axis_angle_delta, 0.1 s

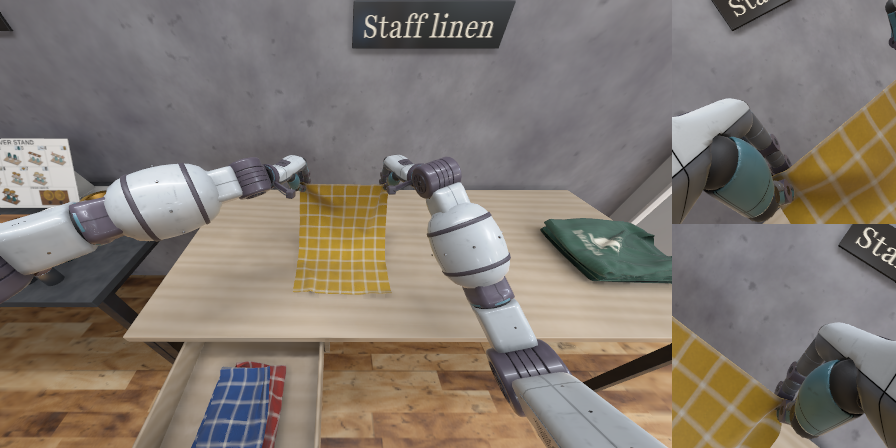R 873 -171 1063, 48 10 -87, 85 19 49, 0, tips 18 56 151, 31 65 156, 3 60 154. L 873 111 1063, 48 -19 -86, -80 32 -52, 0, tips 20 -50 152, 29 -65 155, 6 -61 152. Base. Head 0 40. Camera 198 0 1458, 77 0 -64, 0 -100 0

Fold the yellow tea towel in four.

right position: 2.3 0.0 -2.0; rotation: 0.39 -0.91 -0.12 0.4; thumb: 0.8 3.3 -1.7; index: -0.3 -3.1 -1.5; middle: 0.4 -1.2 -0.8
left position: 2.4 0.0 -2.0; rotation: -0.04 -0.95 0.30 0.3; thumb: 0.6 -3.4 -1.7; index: -0.1 2.6 -1.2; middle: 0.1 0.9 -0.5
base: 0.0 0.0 0.0
